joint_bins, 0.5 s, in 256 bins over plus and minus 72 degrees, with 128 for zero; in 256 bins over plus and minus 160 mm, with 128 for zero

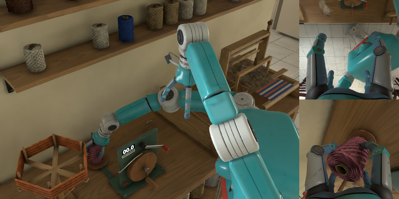R joints 79 35 -98 41 -87 44 80, 702 -319 100, 44 -6 -89, -53 79 -32, 78, tips 0 -45 123, 46 0 123, 0 46 123, -44 0 123. L joints 150 29 -86 55 -33 116 -20, 291 -2 660, 0 0 -100, 0 -100 0, 126, tips 0 73 123, 73 0 123, 0 -73 123, -73 0 123. Torso joints 504. Camera 344 786 1239, 6 -80 -59, -100 -8 1

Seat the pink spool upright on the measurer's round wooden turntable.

127 127 128 126 128 127 127 127 128 128 128 128 128 128 128 128 128 128 128 129 128 128 128 128 128 128 128 255 128 128 128 128 128 128 128 128 128 128 128 128 128
